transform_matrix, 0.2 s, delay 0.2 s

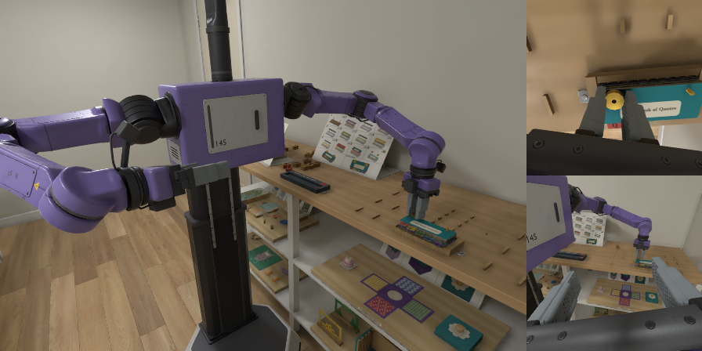R 371 -202 327, -18 98 -7, 95 19 23, 94. L 440 431 59, -1 0 -100, 96 -26 -1, 24. Base. Camera 864 -389 505, -79 50 -35, 55 84 -5
right matrix: -0.238 0.954 -0.180 0.371 0.026 0.191 0.981 -0.202 0.971 0.229 -0.070 0.327; gripper: 0.094
left matrix: 0.264 0.964 -0.006 0.440 0.964 -0.264 0.003 0.431 0.001 -0.006 -1.000 0.059; gripper: 0.024
base: 0.000 0.000 0.000

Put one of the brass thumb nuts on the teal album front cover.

right matrix: -0.238 0.954 -0.180 0.371 0.025 0.191 0.981 -0.202 0.971 0.229 -0.069 0.327
left matrix: 0.970 0.241 -0.002 0.440 0.241 -0.970 0.004 0.431 -0.001 -0.004 -1.000 0.059; gripper: 0.000
